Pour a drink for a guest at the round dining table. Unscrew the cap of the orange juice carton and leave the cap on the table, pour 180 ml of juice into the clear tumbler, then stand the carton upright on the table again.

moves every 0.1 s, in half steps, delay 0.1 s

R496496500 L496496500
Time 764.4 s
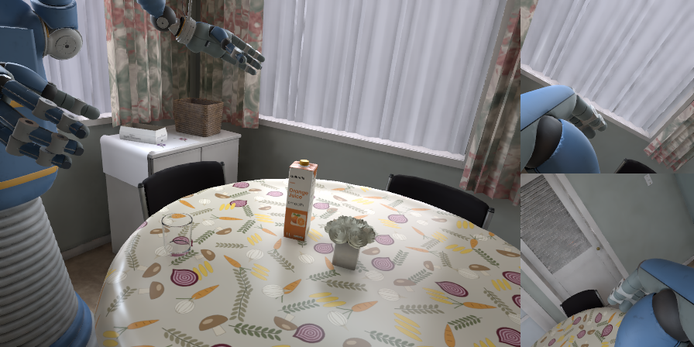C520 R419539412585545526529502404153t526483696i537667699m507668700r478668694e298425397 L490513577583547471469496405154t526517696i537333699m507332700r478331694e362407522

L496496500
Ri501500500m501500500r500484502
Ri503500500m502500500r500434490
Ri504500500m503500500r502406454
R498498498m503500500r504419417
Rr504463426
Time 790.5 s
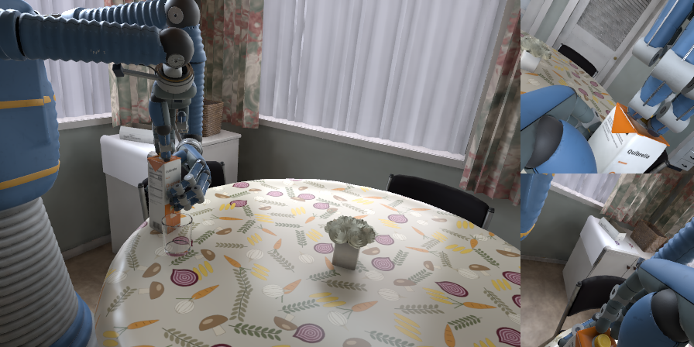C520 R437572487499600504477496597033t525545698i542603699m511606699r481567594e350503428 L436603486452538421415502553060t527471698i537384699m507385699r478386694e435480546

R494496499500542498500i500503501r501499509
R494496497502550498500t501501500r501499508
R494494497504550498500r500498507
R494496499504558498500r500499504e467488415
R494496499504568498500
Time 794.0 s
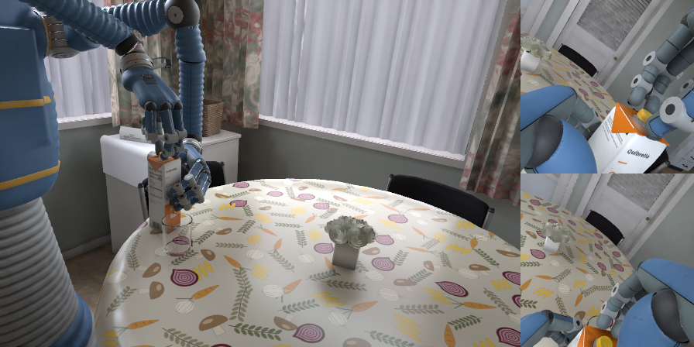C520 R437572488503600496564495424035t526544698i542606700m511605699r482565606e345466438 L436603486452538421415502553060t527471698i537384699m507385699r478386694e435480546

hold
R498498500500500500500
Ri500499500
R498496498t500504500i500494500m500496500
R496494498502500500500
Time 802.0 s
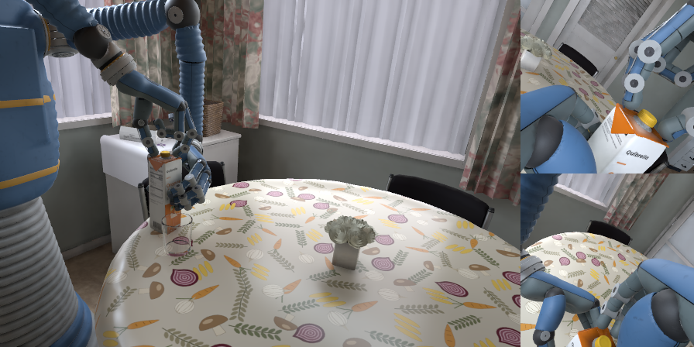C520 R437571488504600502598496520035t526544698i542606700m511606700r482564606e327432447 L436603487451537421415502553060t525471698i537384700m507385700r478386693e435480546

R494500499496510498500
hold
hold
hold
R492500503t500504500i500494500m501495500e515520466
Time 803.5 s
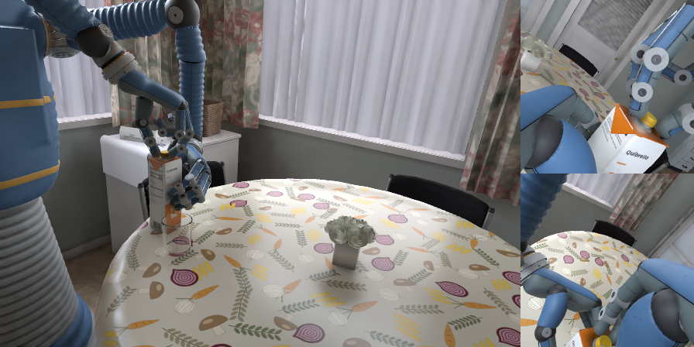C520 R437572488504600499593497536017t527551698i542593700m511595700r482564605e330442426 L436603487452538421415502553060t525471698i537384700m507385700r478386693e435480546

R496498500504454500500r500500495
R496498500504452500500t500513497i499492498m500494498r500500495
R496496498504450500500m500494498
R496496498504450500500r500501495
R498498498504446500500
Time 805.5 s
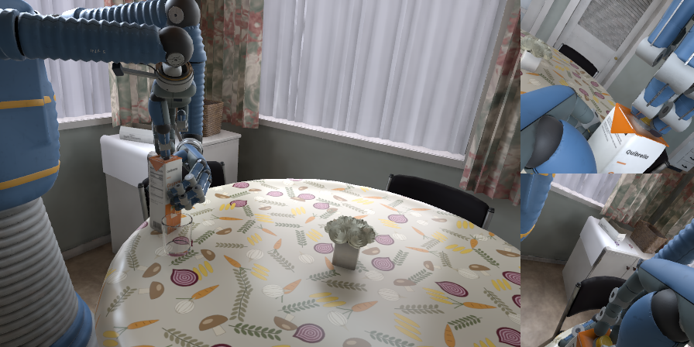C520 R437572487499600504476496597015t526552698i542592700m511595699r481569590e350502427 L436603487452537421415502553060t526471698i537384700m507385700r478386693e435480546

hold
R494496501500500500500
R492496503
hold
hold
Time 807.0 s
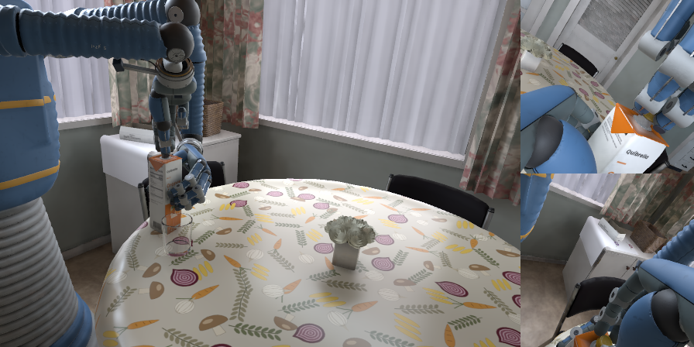C520 R437570488499600504476496597015t526552698i542593700m511595699r481569590e350501428 L436603487451537421415502553060t526471698i537384700m507385700r478386693e435480546

hold
hold
R492498497
hold
hold
hold
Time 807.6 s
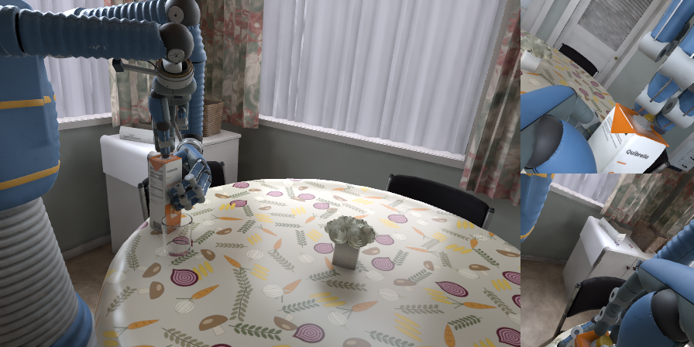C520 R437570488499600504476496597015t526552698i542593700m511595699r481569590e350501428 L436603487451537421415502553060t526471698i537384700m507385700r478386693e435480546

Lt504462491m501510497
hold
R492494501
R492490501
R494486497
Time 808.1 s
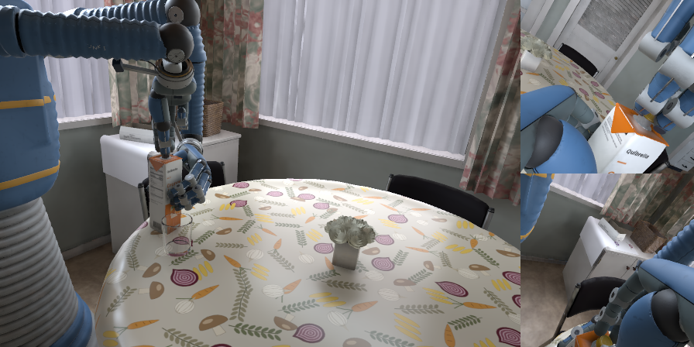C520 R437570488499600504476496597015t526552698i542593700m511595699r481569590e350501428 L437603487451537421415502553060t526471698i537384700m508385700r478386693e435480546

R495480488500504500500
R498478478500510500500
R500478462498520500500
R502484443498528500500
R504490425498536500500e478504428
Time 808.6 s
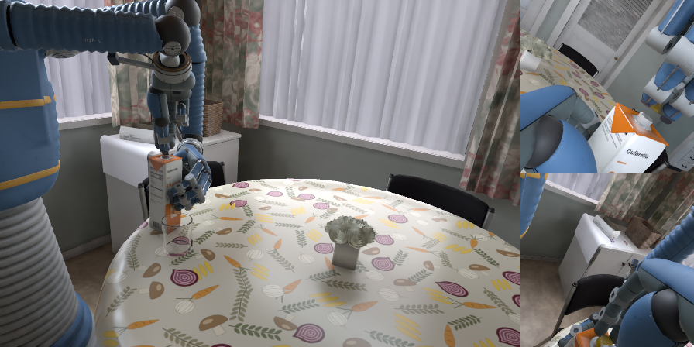C520 R438567484499600503483497598015t526552698i542593700m511595699r481569590e349499424 L437603487451537421415502553060t526471698i537384700m508385700r478386693e435480546

R507496411498542500500
R510502404498544498500
R510504400498546498500
R510504402498546498500
R510502402498546500500
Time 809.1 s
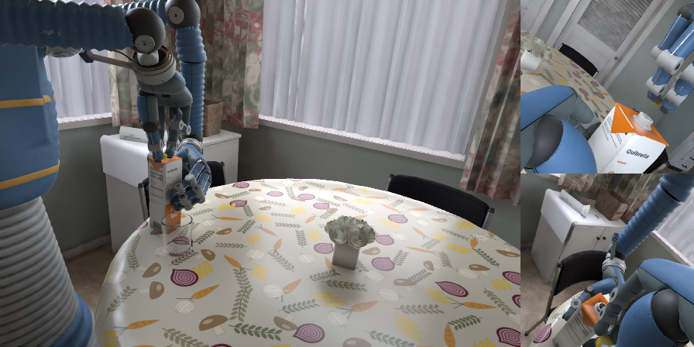C520 R441567462499600499518501598015t526552698i542593700m511595699r481569590e339496399 L437603487451537421415502553060t526471698i537384700m508385700r478386693e435480546

R510506402496546500500e468498445
R510514402496546500500e469504449
R510528406496544500500
R509544411498542498500
R509566417498538498500
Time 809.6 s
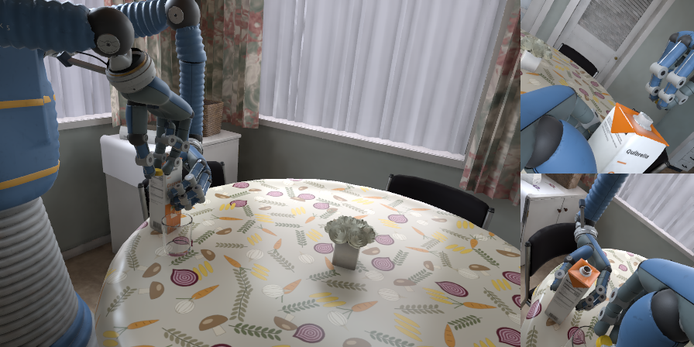C520 R443572442498600497550504586015t526552698i542593700m511595699r481569590e330495386 L436603487451537421415502553060t526471698i537384700m508385700r478386693e435480546

R508584421500536498500
R506600425500536498500e486554477 Le502508498
R504608427500534498500e488560481
R505612429500534498500e491562487
R505610433498530496500e493562493
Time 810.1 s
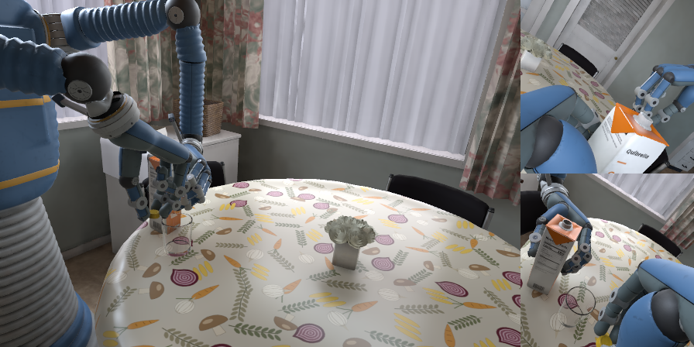C520 R446594425497600498572504570015t526552698i542593700m511595699r481569590e325503379 L436603487452537421415502553060t526471698i537384700m508385700r478386693e435480547

R504608443498528498500
R502602458498520496500
R499598472500514498500
R498588484498508496500
R497576492
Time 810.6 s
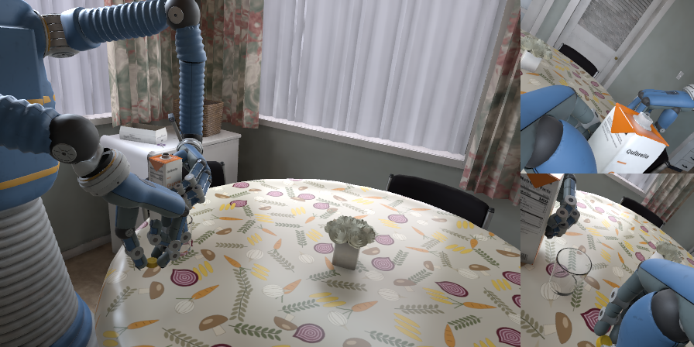C520 R447616415496600499582504558015t526552698i542593700m511595699r481569590e324514378 L437603487452538421415502553060t526471698i537384700m508385700r478386693e435480547

R498560500e513556525
R498540500
R496524502
R496508500
hold
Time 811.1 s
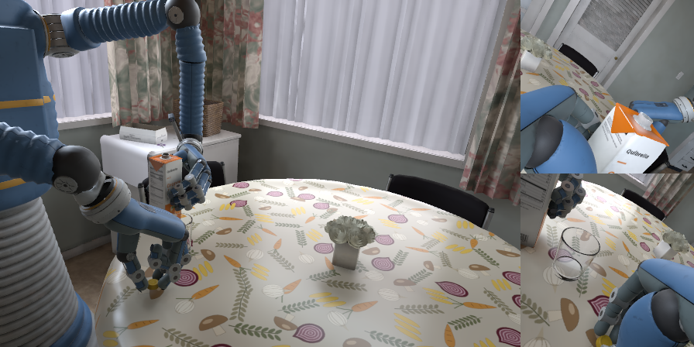C520 R447626415497600498582504557015t526552698i542593700m511595699r481569590e324520380 L437603487452537421415502553060t526471698i537384700m508385700r478386693e435480547

hold
hold
R496498500
R496502500
R496504500
R496506500
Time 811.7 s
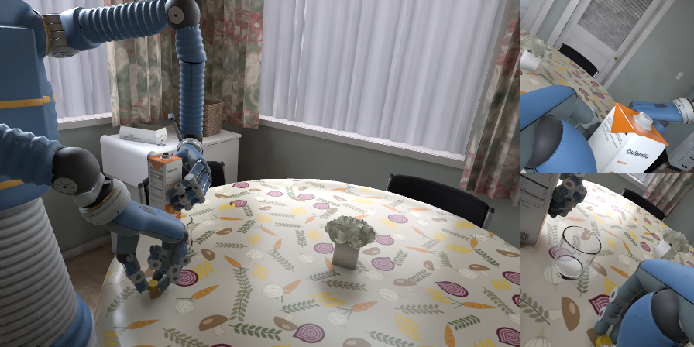C520 R447627415497600498582503557015t526552698i542593700m511595699r481569590e324521380 L437603487452537421415502553060t526471698i537384700m508385700r478386693e435480547

R496506500
R496508500i498492497
R496508500
R496496500 L498494500
hold
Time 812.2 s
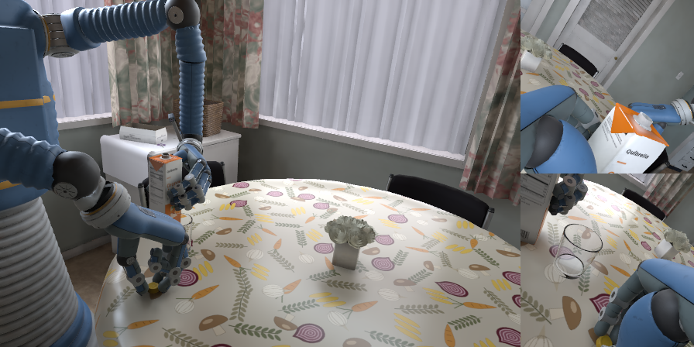C520 R447628416498600498582503557015t526552698i542592699m511595699r481569590e324522380 L436603487452537421415502553060t526471698i537384700m508385700r478386693e435480547

hold
Li500522494
hold
hold
Rt502513497i499493498
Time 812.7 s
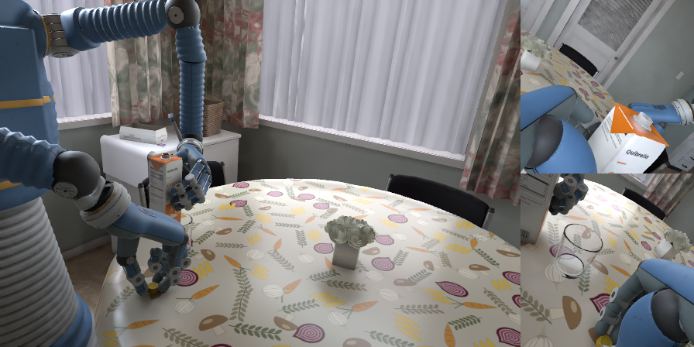C520 R447628415497600498582503557015t526552698i542592700m511595699r481569590e324521380 L437603487452537421415502553060t526471698i537384699m508385699r478386693e435480547

Rt502506498i500500499m500500499r501499504
Rt501495500i500511500m500509500r501496510
Rt501488500i501518501m500515500r500498510
Rt500486500i500515500m500515500r500499509
Rt500491500i500510500m500509500r500499508
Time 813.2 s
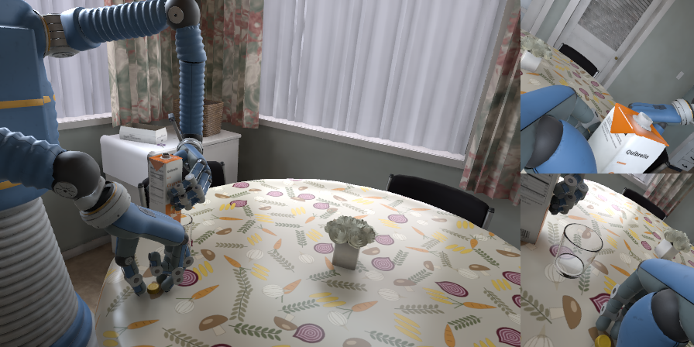C520 R447628415497600498582503557039t527542698i542607700m511608699r481566601e324521380 L437603487451538421415502553060t526471698i537384699m508385699r478386693e435480547

Ri499505499m500502500
Ri500501500r500499503
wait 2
Ri500499500
hold
R496494498 L496492500
R496488498i499499500 L496488500
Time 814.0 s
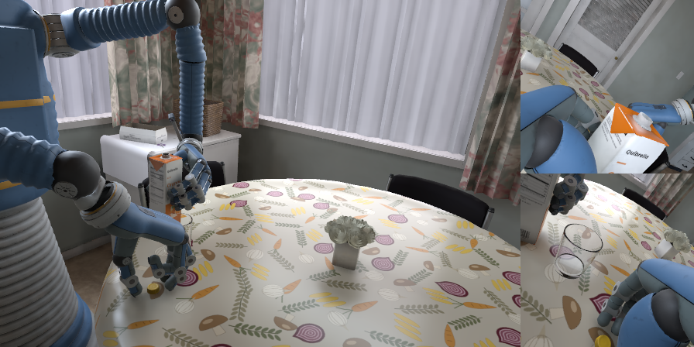C520 R447628415497600498582503557046t526539698i542611700m511610699r482564607e324521380 L437603487451538421415502553060t526471698i537384699m508385699r478386693e435480547

R496480498 L498482500
R496466498 L498472500
R492452497502502498500 L498464500
R479434490505502491500i501500500 L496458500
R466418479510504483500 L496454500
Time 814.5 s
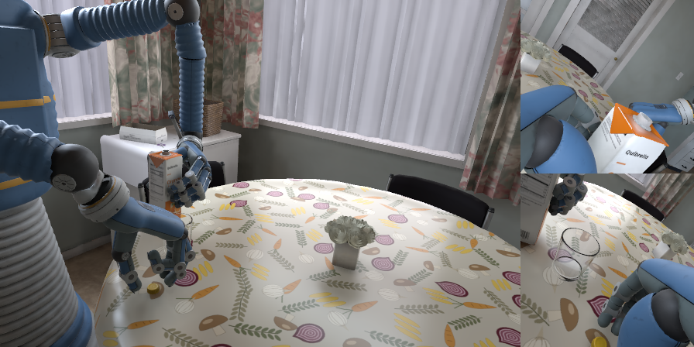C520 R447623415498600498582503557045t526539698i541610700m511610699r482564607e322516377 L437599487452537421415502553060t526471698i537384699m508385699r478386693e434475547

R446408463515506474500e408464409 L496458500
R431404453523508467500e379476396 L498462498
R418406444526510461500e358490394 L498472500
R411408441530512459500e337516400 L498480500
R411412439530512459500e330548415
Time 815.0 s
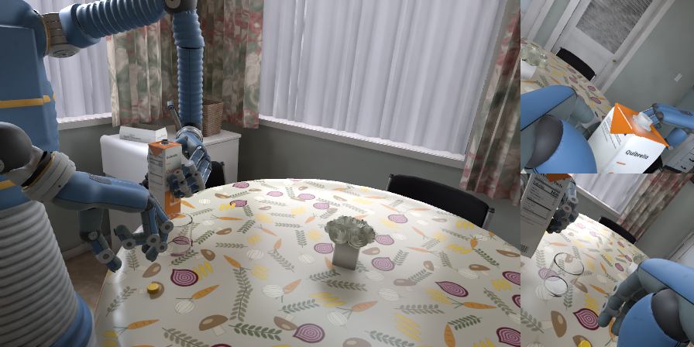C520 R435603407523597509583476551045t526539698i542610700m511610699r482564607e293506354 L436592486452538421415502553060t526471698i537384699m508385699r478386693e432469547

R414414443530510461500e328586433
R422426448529508465500e341618456
R433438455525508469500e361632478
R450454463520506476500e397612495
R465468473512504485500e434588505 L498494502
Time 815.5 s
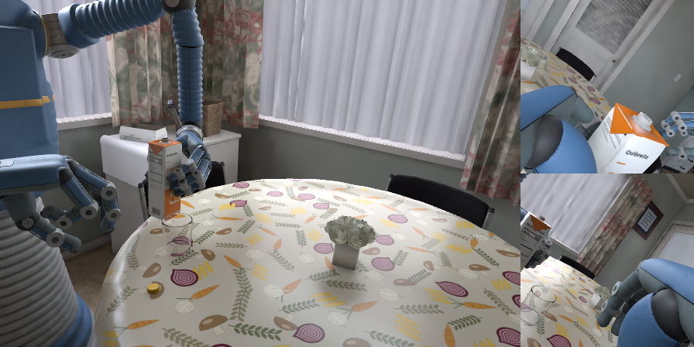C520 R420585397551583523574444537045t526539698i542610700m511610699r482564607e259523344 L436592487451537421415502553060t526471698i537384699m508385699r478386693e432469547

R480482486507500491500e471556507 L498494502
Re493536507
R498498500
R498500500502500500500
R498496500 L498494500
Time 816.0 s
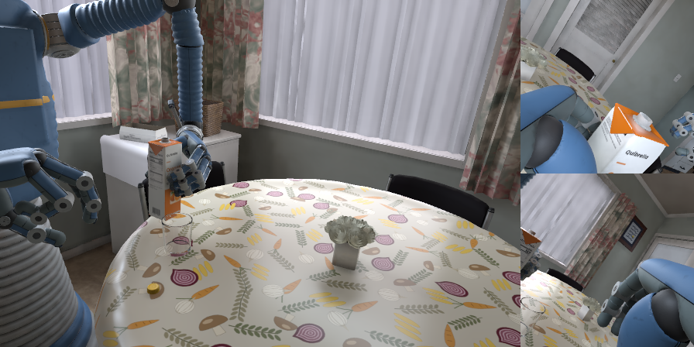C520 R417583395556579526571439534045t526539698i542610700m511610699r482564607e253529344 L436592487451537421415502553060t526471698i537384699m508385699r478386693e432469547

hold
hold
hold
hold
hold
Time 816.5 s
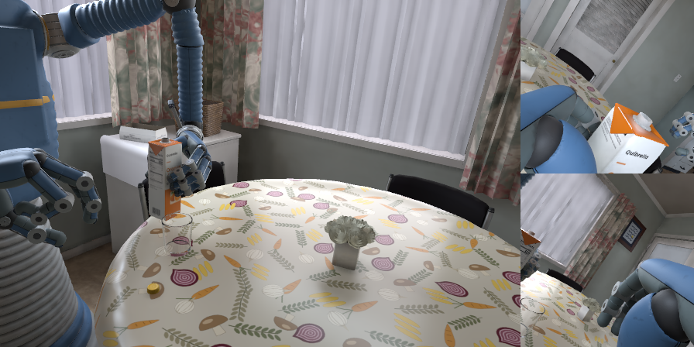C520 R417583395556579526571438533045t526539698i542610700m511610699r482564607e253530344 L437592487451537421415502553060t526471698i537384699m508385699r478386693e432469547

R500496502
hold
L498496502
hold
hold
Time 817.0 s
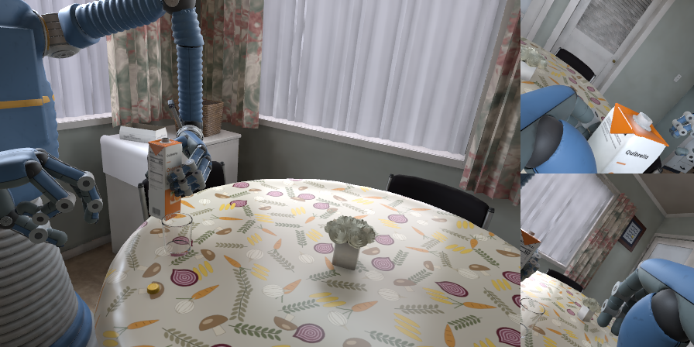C520 R417583395556579526571438533045t526539698i542610700m511610699r482564607e254530344 L437592487452537421415502553060t526471698i537384699m508385699r478386693e432470547

hold
L504492500504500498500
L516490498508500495500
L534488496513498491500
L552486495519498488500
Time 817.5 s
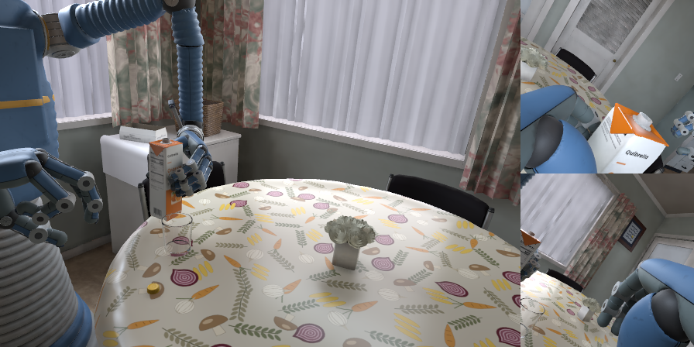C520 R417582395556579526571438533045t526539698i542610700m511610699r482564607e254530344 L438592487452540422415502553060t526471698i537384699m508385699r478386693e431467546

L572486493524498483500
L586484491530498479500
L592482490536498476500
L585486489539496474500
L569492489539496474500
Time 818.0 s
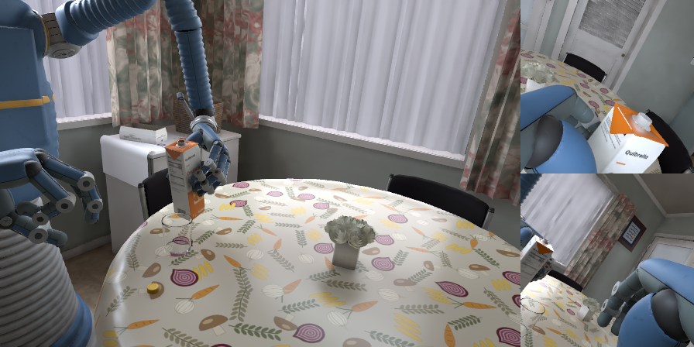C520 R417583395556579526571438533045t526539698i542610700m511610699r482564607e254529344 L456592485459560431415502553060t526471698i537384699m508385700r478386694e423456535

L549502487539496474500
L525510489539498474500
L509516489539498474500e437484394
L497520490542498476500
L493524491542498476500
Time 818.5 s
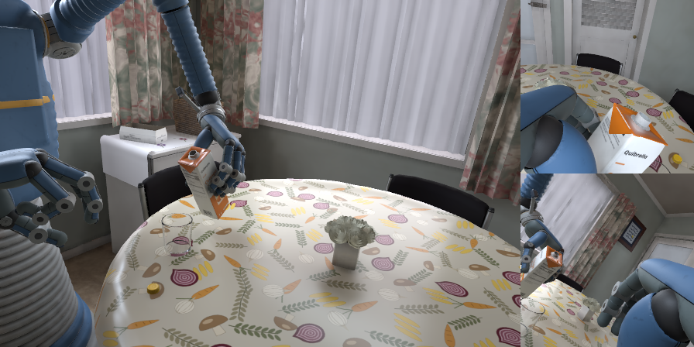C520 R417583395556579526571438533045t526539698i542610700m511610699r482564607e254529344 L465596484473583452415503552060t526471698i537384699m508385700r478386694e411449516

L491524489542500476500
L491522493542502476500
L491518495542502478500e422510406
L494516497542500478500e425508421
L494512499542500478500e429506433
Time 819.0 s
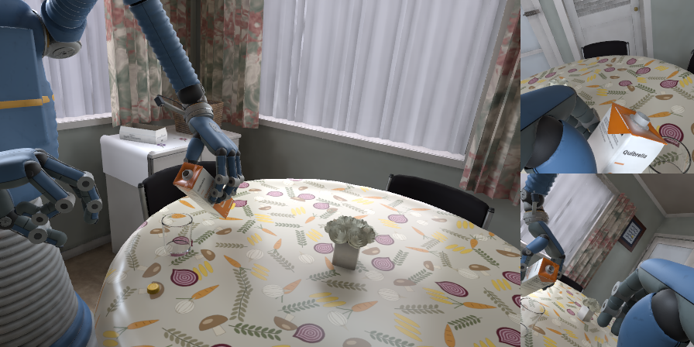C520 R417583395556579526571438533045t526539698i542610700m511610699r482564607e254529344 L465602483489597479415502553060t527471698i537384699m508385700r478386693e393449495

L496510500540500478500e431512437
L496506502534502480500e444514449
L496506500529502485500e458516460
L496504502521500488500e473514473
L498500502515500492500
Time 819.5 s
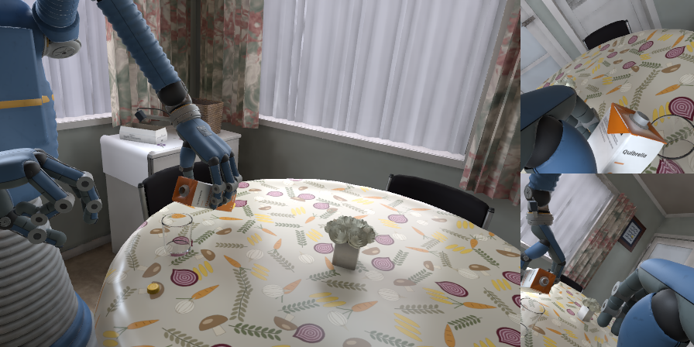C520 R417583395556579526571438533045t526539698i542610700m511610699r482564607e254529344 L465606484503600504415500553060t527471698i537384699m508385700r478386693e380450485

hold
L498494504
L498494504502502498500
hold
hold
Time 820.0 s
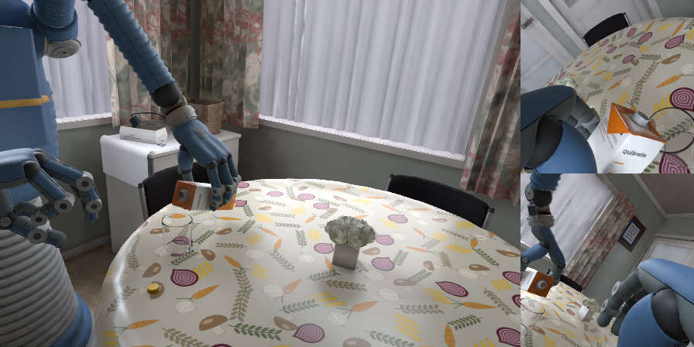C520 R417583395556579526571438533045t526539698i542610700m511610699r482564607e254529344 L466606484505600508415500553060t527471698i537384699m508385700r478386693e378451483

hold
hold
hold
hold
L500494504
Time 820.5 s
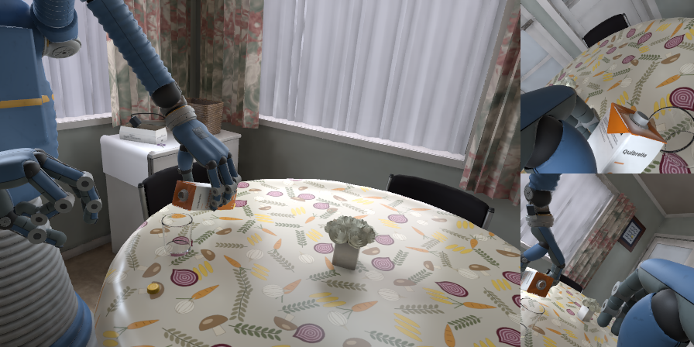C520 R417583395556579526571438533045t526539698i542610700m511610699r482564607e254529344 L466607484505599508415500553060t527471698i537384699m508385700r478386693e378451483

hold
hold
L498494502511500493500e489508491
L498490502521502488500e474512481
L498484500526502483500e466502481
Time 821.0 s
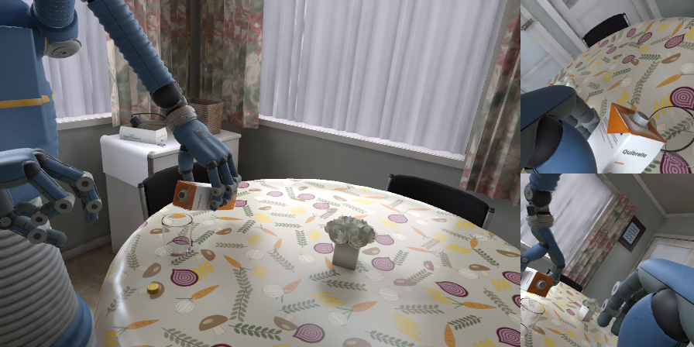C520 R417583395556579526571438533045t526539698i542610700m511610699r482564607e254529344 L466607485507599511415500553060t527471698i537384699m508385700r478386693e376451482

R498496502 L498478500526502483500t502460491i499523496m500512497e473492491
L498478498525502485500e488486503
L496480500523500490500e492488505
L496482498517500492500t502460490i500525494m500514496e501490508
L496484498514500495500e503494506
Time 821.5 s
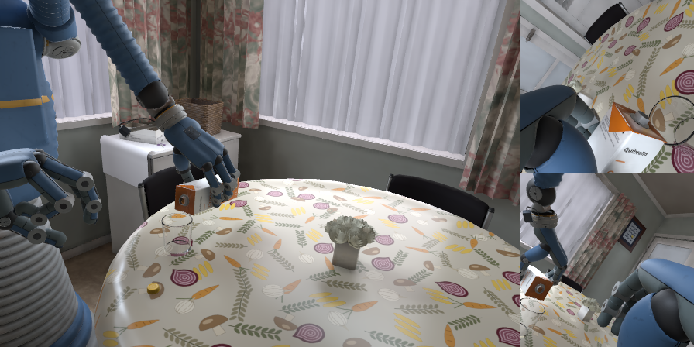C520 R417583395556579526571438533045t526539698i542610700m511610699r482564607e254530344 L467604486518594529415500553060t528470698i536383700m507385700r478386693e371447481

L496486498512502495500e507498505
L498486502
L496490502506502497500
L498492504502502500500
L498494502
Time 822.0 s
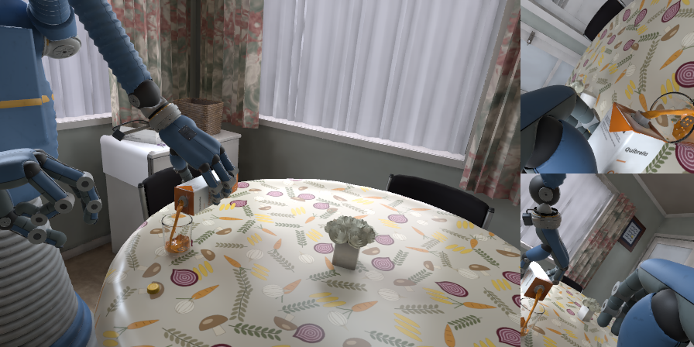C520 R417583395556579526571438533045t526539698i542610700m511610699r482564607e254530344 L466602486521591535416499554060t528470698i537384700m507385700r478387693e369446481

hold
hold
hold
hold
hold
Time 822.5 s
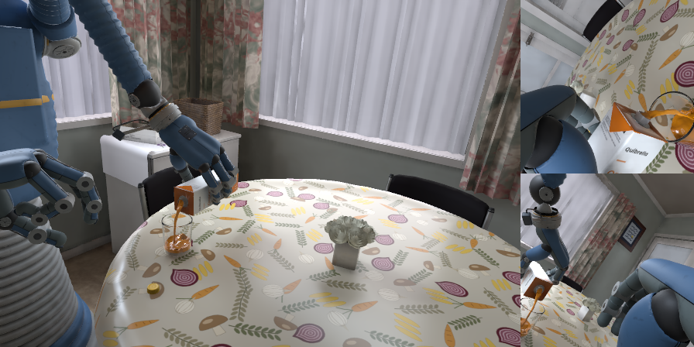C520 R417583395556579526571438533045t526539698i542610700m511610699r482564607e254529344 L466602486521591535416498554060t528470698i537384700m507385700r478387693e370446482

hold
hold
hold
Le508510499
hold
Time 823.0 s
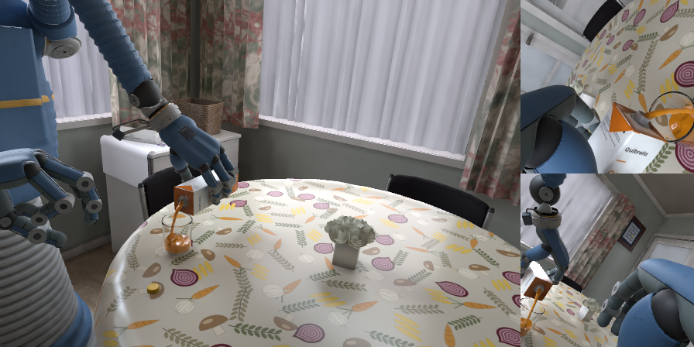C520 R417583395556579526571438533045t526539698i542610700m511610699r482564607e254529344 L466602486521591535416498554060t528470698i537384700m507385700r478387693e370446482

hold
hold
hold
hold
hold
